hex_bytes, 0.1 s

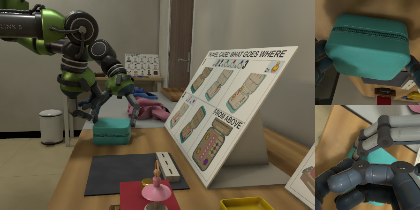R -174 154 673, 23 79 57, 66 -56 50, 0, tips 0 -26 146, 12 -22 98, -12 -22 98. L -123 190 695, -6 85 -53, 100 7 0, 91, tips 0 54 146, 12 -55 147, -12 -53 147. Base. Camera 1040, 1 20 98, 100 -3 0

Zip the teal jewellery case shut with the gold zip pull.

800800800800800800FFF80080080080080080080080080080080080080080080064B800800800800800800800800800800800800
